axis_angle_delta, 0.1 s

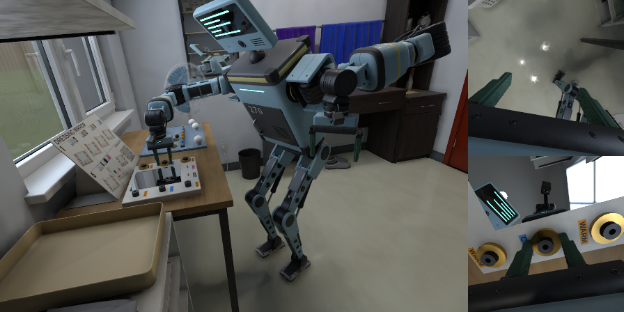R 554 -192 42, 0 0 -100, 91 -41 0, 46. L 237 460 172, -1 1 -100, 41 -91 -1, 110. Base. Camera 840 856 474, -50 -78 -39, -82 57 -9

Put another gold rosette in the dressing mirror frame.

right position: 0.0 0.0 0.0; gripper: 6.0
left position: 0.0 0.0 0.0
base: 0.0 0.0 0.0
